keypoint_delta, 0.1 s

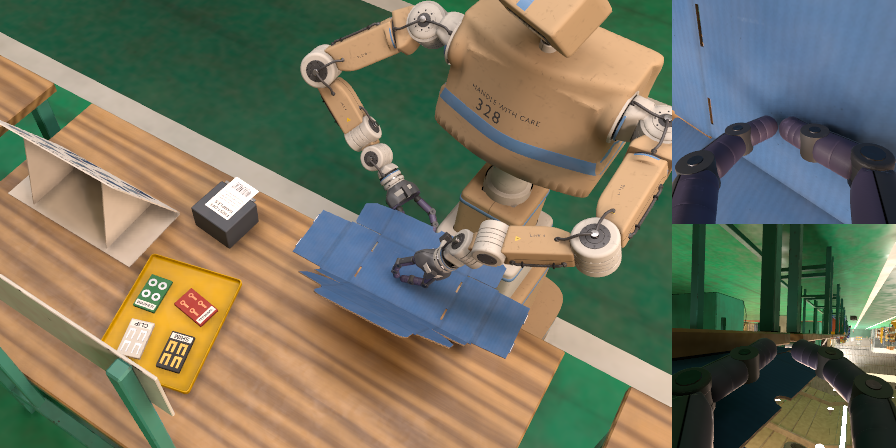R 235 1502 1048, 55 40 -73, 80 0 60, 9, tips 0 -13 146, 0 13 147. L 160 1467 897, -54 82 20, 76 57 -30, 1, tips 0 5 142, 0 -12 147. Base. Camera 2333, 0 81 58, 100 0 0

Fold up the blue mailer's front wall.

R494451489497500498504501504t500500500i500500500 L501504501513510495488492504t500516506i500500500 B500500500
